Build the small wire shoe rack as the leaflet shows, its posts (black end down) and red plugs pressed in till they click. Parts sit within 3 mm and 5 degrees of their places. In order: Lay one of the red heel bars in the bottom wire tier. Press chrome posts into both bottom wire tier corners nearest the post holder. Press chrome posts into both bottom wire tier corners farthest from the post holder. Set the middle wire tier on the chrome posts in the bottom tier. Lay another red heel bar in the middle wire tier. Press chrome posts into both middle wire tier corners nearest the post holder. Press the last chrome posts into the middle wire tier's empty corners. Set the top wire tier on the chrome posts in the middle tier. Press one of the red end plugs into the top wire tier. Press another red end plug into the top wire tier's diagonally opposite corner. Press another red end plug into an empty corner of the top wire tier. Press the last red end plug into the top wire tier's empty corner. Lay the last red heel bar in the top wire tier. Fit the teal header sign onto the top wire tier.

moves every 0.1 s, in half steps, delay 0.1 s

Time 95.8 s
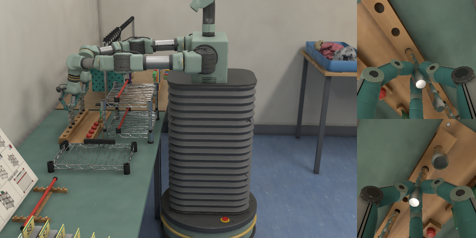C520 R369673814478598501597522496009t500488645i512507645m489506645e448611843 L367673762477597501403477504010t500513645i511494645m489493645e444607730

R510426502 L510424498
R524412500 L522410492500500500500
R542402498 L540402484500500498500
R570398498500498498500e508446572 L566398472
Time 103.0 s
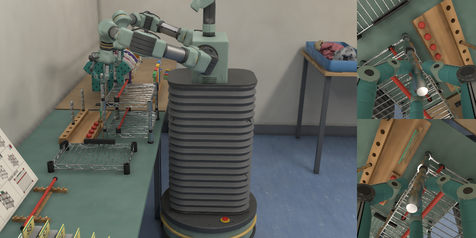C520 R419631816482598501598518496027t500479646i520511646m482510646e458583879 L416631736482598501402482504018t500517644i514492644m484492644e470577680

R502476502t500499500 L502478502t500504502i504497502m497498502
R504460502 L502460502t500503501i503498501m497498501
R504444502 L504444502i502499501
R504432500m499500500 L504428502t500501500
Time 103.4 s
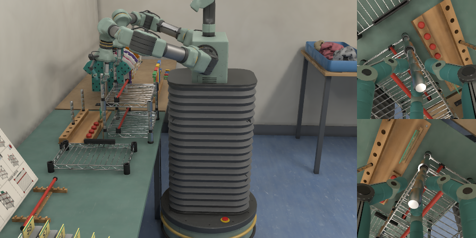C520 R419627816482598501598518496029t500477646i520511647m481511647e459579878 L416627736482598501402482504027t500522646i518489646m481490646e470574681

R502416500 L504410502t500501500i501499500
R490426504 L490420512500500502500
R470452510500502502500 L468454530i501500500
R448496516 L446504548
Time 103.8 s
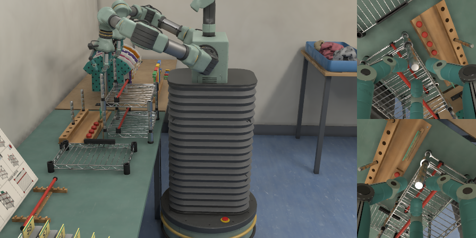C520 R418616816482598501598518496029t500477646i520511647m480511647e461573877 L415616736481598501402481504029t500523646i519489646m480489646e472569683

R428540520 L428546562500500502500
R418570522500500502500 L420572566
R418584522 L420582568500500504500
R420584522500500504500 L422584568
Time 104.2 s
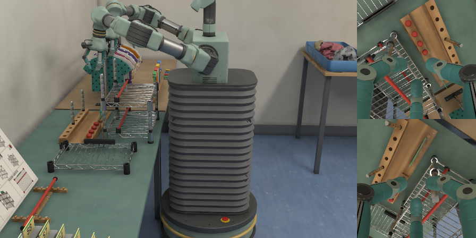C520 R408619818481598501598519495029t500477646i520511647m480511647e459575874 L405620745481598501402481504030t500523646i520489646m480489646e464571693

R420584522 L424582568
R420584522500500504500 L424582566500500504500
R420586522500500504500 L424584566
R418586522 L422584566
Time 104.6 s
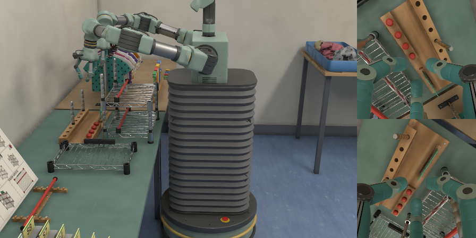C520 R393635822480598501598520496029t500477646i520511647m480511647e454587871 L390635757480598501402480504030t500523646i520489646m480489646e452581709

R418586520500500504500 L422584568500498504500
R422584520 L424582566
R426580520500500504500 L428580564
R438568518 L438568554500500504500
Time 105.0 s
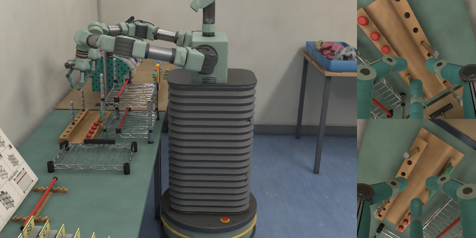C520 R380648825479598501598521496029t500477646i520511647m480511647e451595865 L378648767479598501402479504030t500523646i520489646m480489646e447589722

R452552514 L452554544
R470532508 L470534528
R486516504 L486516514
L498504504
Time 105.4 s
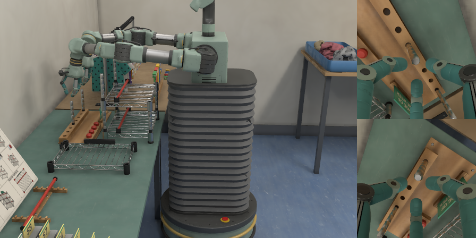C520 R370659828478598501598522496029t500477646i520511647m480511647e448602856 L368659775478598501403478504030t500523646i520489646m480489646e444600742

hold
hold
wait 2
L506498498
R506496498 L508498496
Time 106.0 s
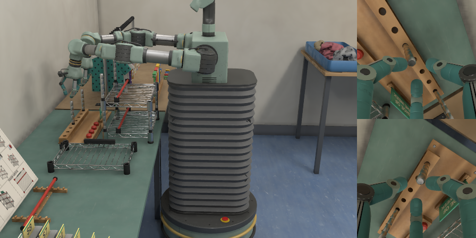C520 R370659828478598501597522496029t500477646i520511647m480511647e448602855 L367659776477597501403477504030t500523646i520489646m480489646e444600743

L510498496
hold
hold
hold
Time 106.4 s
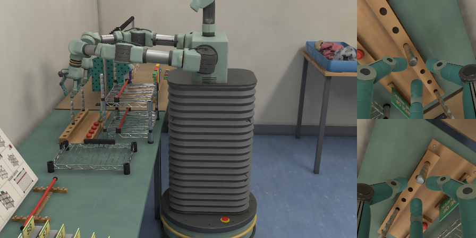C520 R370659828478598501597522496029t500477646i520511647m480511647e448602855 L368659775477597501403477504030t500523646i520489646m480489646e444600741

R504514500 L506514500
R504532498500500502500 L506530500500502500500
R504544498 L508544500
R504546498 L506546500
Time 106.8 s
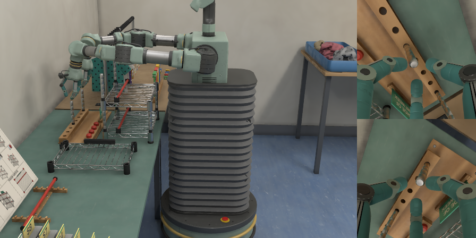C520 R370663827477597501597523496029t500477646i520511647m480511647e448605856 L368663775477597501403477504030t500523646i520489646m480489646e444602741

R504542500 L506542500
R506542500t500504500i496498500m504498500 L506542498t500496500i497502500m503502500
R506540500t500509500i493496500m507496500 L506540498t500489500i491505500m509505500
R506538500t500506498i492496497m508496497 L506538498t500495498i493504497m507504497
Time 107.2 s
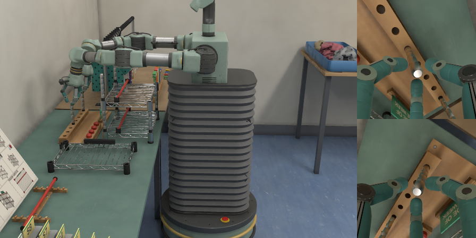C520 R370671827477597501597523496022t500481647i517509647m483509647e448609856 L368671775477597501403477505022t500518647i517490647m483491647e444606741

R504526500t500502500i498499500m503499500 L506526498t500498500i498501500m502501500
Rt500504501i497498501m503498501 Lt500499500i499500500m501500500
Rt500502499i497498499m503498499 Lt500489496i488506494m512506494
Rt500512494i484491491m515491491 Lt500481491i478513486m523513486
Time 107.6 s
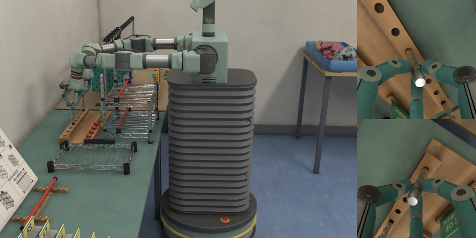C520 R370674827477597501597523496014t500485647i513507647m487507647e448611856 L368674775477597501403477504012t500514646i512493645m487493646e444609741

Rt500519488i475486482m525486482 Lt500479488i474515481m526515481
Rt500520488i474486481m526486481
Ri475486481m525486481
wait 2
R506480500 L506480500
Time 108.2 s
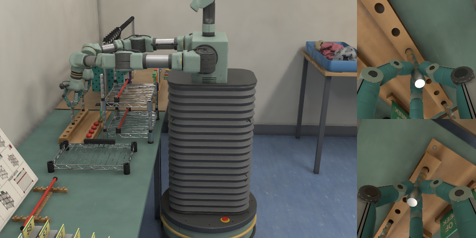C520 R370674827477597501597523496010t500487645i511506645m489506645e448611855 L368674775477597501403477504010t500513645i511493645m489494645e444609741

R506460500 L506460500
R504438500 L506438500
R504424500 L506424498
R504406500 L506410498
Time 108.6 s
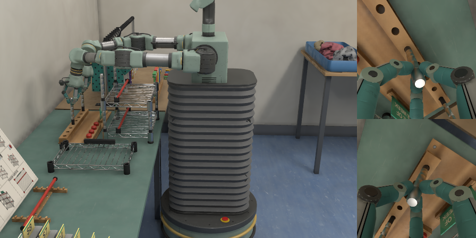C520 R370667827477597501597523496010t500487645i511506645m489506645e448607856 L368667775477597501403477504010t500513645i511493645m489494645e444604741

R506394498502498500500 L508398498500498500500
R506376500 L522390504500498498500
R510366500500496498500 L542388508500496498500
R522362508500496498500 L570400514500496498500
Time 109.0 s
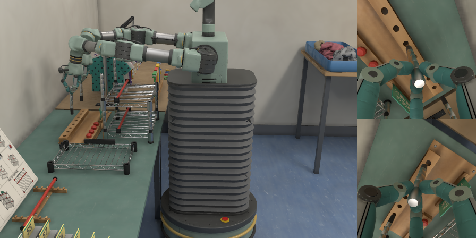C520 R370652827477597501597523496010t500487645i511506645m489506645e449599855 L369653776478597501403478504010t500513645i511493645m489494645e444597741

R540368516500494496500 L594414518500494498500
R568386532e524438568 L610428522
R590408546500496498500 L616432526500496496500
R608430558500496498500 L618434528500496496500
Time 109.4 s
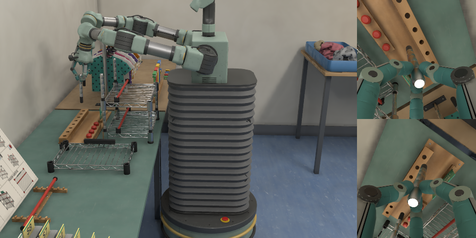C520 R378629831479598501598521499010t500487645i511506645m489506645e453584863 L386637779478598500402478501010t500513645i511493645m489494645e448582729

R616442562500496498500 L618434528500496496500
R620450564500496496500 L616434526500494496500
R622450562500496496500 L616432526
R622450562500494496500 L614434524500494496500
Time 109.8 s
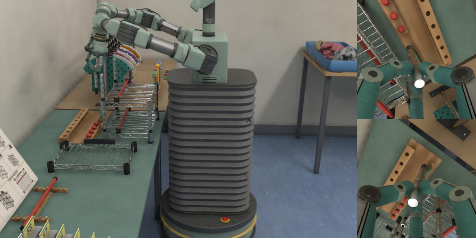C520 R394622840479598500598521501010t500487645i511506645m489506645e460579880 L402628784480598500402480499010t500513645i511493645m489494645e451574724

R620452560 L616432526
R620452562500496496500 L614434526500496496500
R620452562500496496500 L614432526500496498500
R620452562500496496500 L614434524500496496500
